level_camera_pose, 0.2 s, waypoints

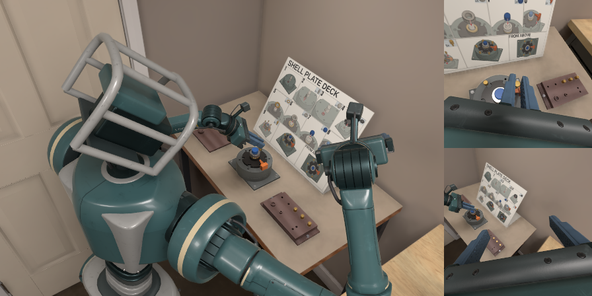R 272 533 581, 33 49 81, 91 -38 -14, 110. L 126 873 963, 79 62 7, 9 0 -100, 11. Base. Camera 1037, 0 68 73, 100 1 0
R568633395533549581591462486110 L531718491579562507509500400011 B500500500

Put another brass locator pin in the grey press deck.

L525720502578562510513500401000
